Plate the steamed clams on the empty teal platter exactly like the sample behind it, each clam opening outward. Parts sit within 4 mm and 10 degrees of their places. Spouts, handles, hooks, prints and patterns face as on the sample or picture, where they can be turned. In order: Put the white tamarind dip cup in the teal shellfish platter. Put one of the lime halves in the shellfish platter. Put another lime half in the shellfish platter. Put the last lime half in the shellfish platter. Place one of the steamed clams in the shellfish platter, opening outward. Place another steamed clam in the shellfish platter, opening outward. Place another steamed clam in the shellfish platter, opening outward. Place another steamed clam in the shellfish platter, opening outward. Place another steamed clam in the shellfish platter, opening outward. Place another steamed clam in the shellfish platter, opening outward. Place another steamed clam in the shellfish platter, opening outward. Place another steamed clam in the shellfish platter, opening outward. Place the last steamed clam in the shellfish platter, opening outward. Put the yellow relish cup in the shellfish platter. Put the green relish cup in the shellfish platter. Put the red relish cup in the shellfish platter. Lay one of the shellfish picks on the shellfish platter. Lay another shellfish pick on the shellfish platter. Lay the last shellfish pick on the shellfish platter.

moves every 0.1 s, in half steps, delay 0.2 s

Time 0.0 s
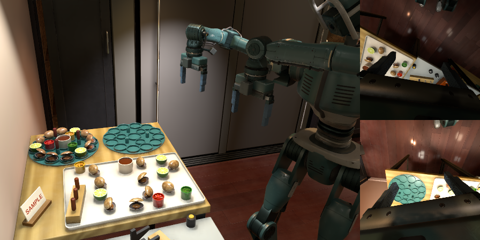C525 R520607556500600501562500422110e561567617 L560600471500600500562501421110e620543426

hold
B501499498
B503497491
B505494482
B508491472
B511487463
B514484454
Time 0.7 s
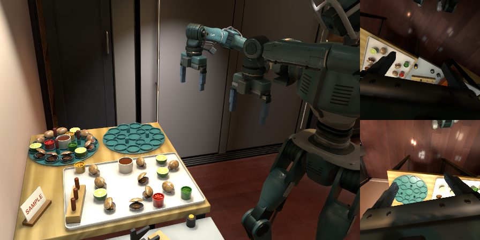C525 R519607560500600501560501420110e562567619 L558600474499600501560501420110e617543427

B516482447
B517480440
B519477434
B520475428
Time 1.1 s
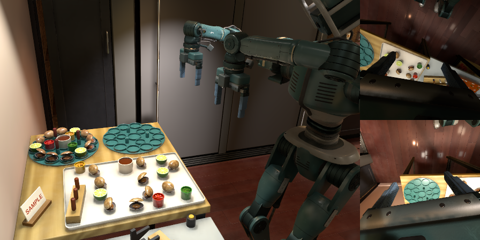C525 R517607582500600501548500412110e570567636 L543600491500600500547501412110e590543437

B522473424
B523472420
B523471418
B523471416
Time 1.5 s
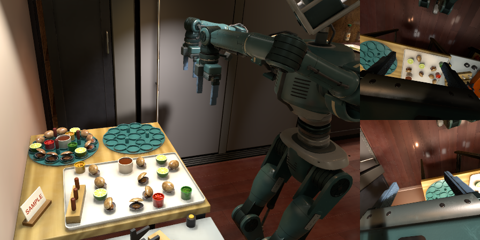C525 R520607608500600501531500405110e580567651 L528600514500600501530501405110e568543451

B523470415
B524471416
B523471418
B522472421
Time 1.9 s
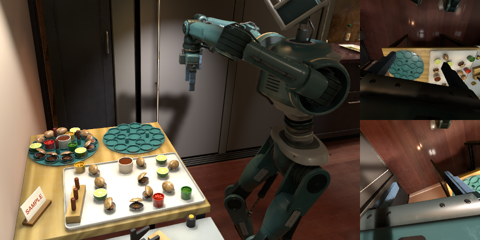C525 R532607647501600500503500400110e604567672 L514600554500600500503501400110e533543486

B521474425
B520476430
B519478435
B517480442
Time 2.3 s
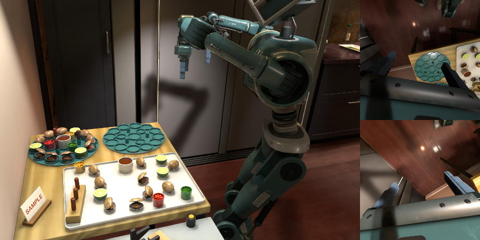C525 R550607675501600500481500402110e626567683 L512600589500600500480500402110e514543517

B515483449
B513485457
B510488465
B507491474
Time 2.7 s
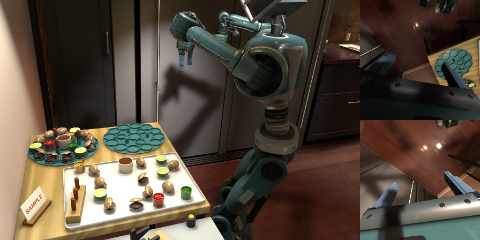C525 R565607690501600500466500406110e639567687 L514600611500600500466500406110e507543536

B505495483
hold
hold
hold
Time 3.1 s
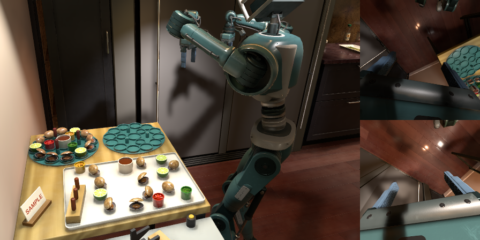C525 R575607698501600500459500409110e647567688 L518600623500600500458500409110e504543549

hold
hold
hold
hold
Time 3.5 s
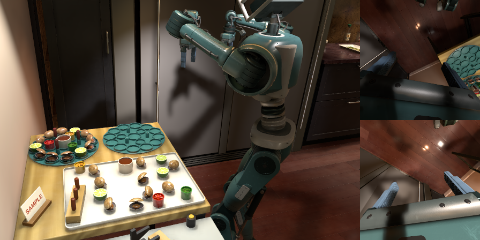C525 R575607698501600500458500409110e647567688 L517600623500600501458501409110e504543549

L490506479500496500460
L479512456500490500460
L467518427500484500465
L457522408500480500500
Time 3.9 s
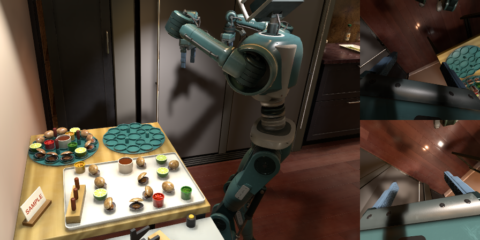C525 R575607698501600500458500409110e647567688 L516601620500600501460501408099e503543547

L453526399500476500500
L454528397498476500500e476504396
L454526397498476500500e485506396
L454524397500478500500e491510395
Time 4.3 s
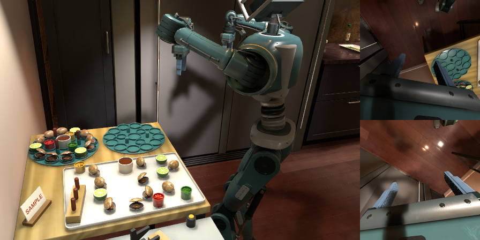C525 R575607698501600500458500409110e647567688 L507605601500600501474501403069e496544530

L454526397500478500500e497516395
L454526397498476500500
L456526398498476500500
L454526397498478500500
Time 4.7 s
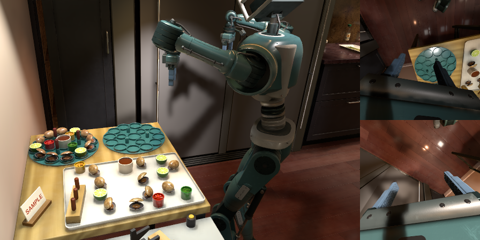C525 R575607698501600500458500409110e647567688 L498611580500600501491501400069e494547507

L454528397498478500500
L454526397500476500500e531526411
L453526399500476500500
L455526400498478500500
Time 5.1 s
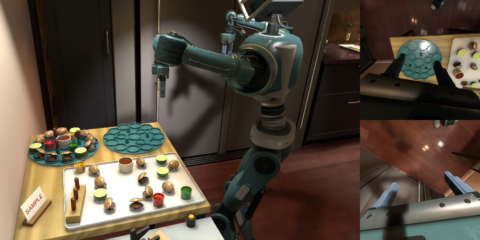C525 R575607698501600500458500409110e647567688 L487617555500600501510501401069e499554481

L456528398498478500500
L454526397498476502500
L454528397500476502500
L453530399500478500500e542524450
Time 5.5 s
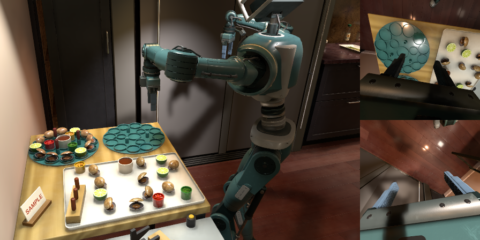C525 R575607698501600500458500409110e647567688 L478622536500600501524501403069e505560469

L455534401498478500500
L455538401498476502500
L456546404498476500500
L458552406500476500500
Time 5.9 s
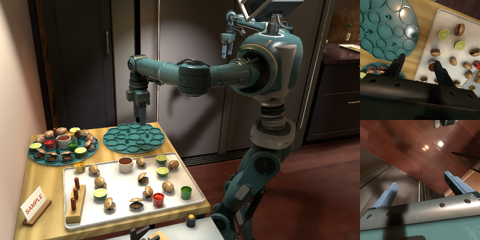C525 R575607698501600500458500409110e647567688 L469629515500600500540500409069e514566458

L462564415500478502500
L469574429498478502500
L481570457498482500500
L492556482500488500500
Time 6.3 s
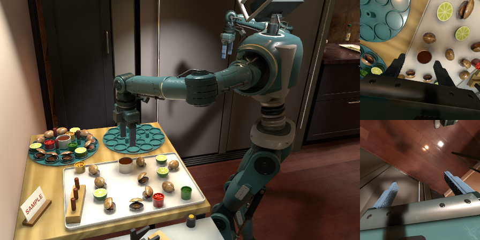C525 R575607698501600500458500409110e647567688 L460641496500600500555500417069e520571453

L497532495500494502500
hold
L500500502
hold
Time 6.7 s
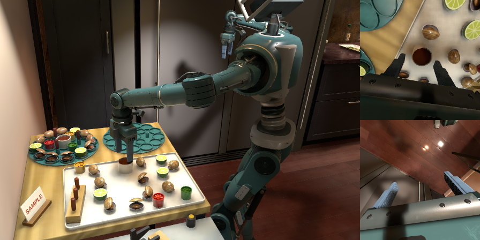C525 R575607698501600500458500409110e647567688 L458651492500600500562500421069e518573453

L500502500
L503520497
L508540492
L506548493
